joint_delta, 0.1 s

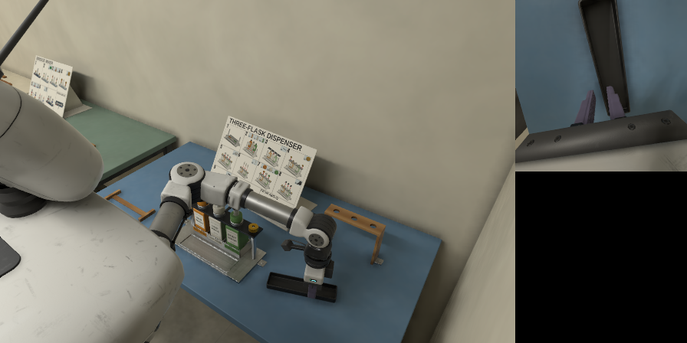R joints -33 96 98 113 87 81 -10, 658 -175 40, 0 1 -100, 94 35 1, 22. Torso joints 626. Base. Camera 72 -424 852, 67 49 -56, 59 -81 -1

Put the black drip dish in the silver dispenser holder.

R499494503497502494499500 B500500500
